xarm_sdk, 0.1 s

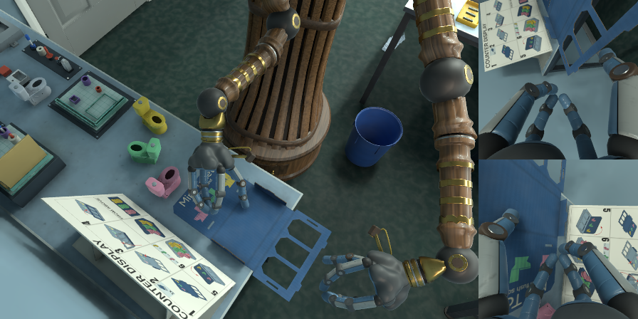R 801 -36 59, 79 24 -57, 51 -77 38, 102, tips 0 -107 180, 15 0 179, 0 15 179, -15 0 179. L 931 309 93, 37 -79 -50, -83 -3 -56, 104, tips 0 110 179, 15 0 179, 0 -15 179, -14 0 179. Camera 1127 121 1007, -46 -12 -88, -29 96 2
right.set_servo_cartesian([801.0, -36.0, 58.6, 146.2, -46.5, 59.4])
right.set_gripper_position(445)
right.move_thumb(0.0, -106.9, 179.8)
right.move_index(14.9, 0.0, 178.7)
right.move_middle(0.0, 14.9, 178.7)
right.move_ring(-14.9, 0.0, 178.7)
left.set_servo_cartesian([930.9, 309.2, 92.5, -131.4, -41.5, -124.5])
left.set_gripper_position(454)
left.move_thumb(0.0, 109.5, 178.9)
left.move_index(14.9, 0.0, 179.3)
left.move_middle(0.0, -14.5, 179.2)
left.move_ring(-14.5, 0.0, 179.2)

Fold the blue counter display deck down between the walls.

right.set_servo_cartesian([802.3, -36.4, 48.9, 144.6, -45.2, 60.6])
right.set_gripper_position(457)
right.move_thumb(0.0, -109.6, 178.9)
right.move_index(14.7, 0.0, 178.6)
right.move_middle(0.0, 14.6, 178.6)
right.move_ring(-14.7, 0.0, 178.6)
left.set_servo_cartesian([931.3, 309.4, 91.7, -131.6, -41.6, -124.5])
left.set_gripper_position(457)
left.move_thumb(0.0, 109.8, 178.8)
left.move_index(15.3, 0.0, 179.4)
left.move_middle(0.0, -14.6, 179.3)
left.move_ring(-14.6, 0.0, 179.3)
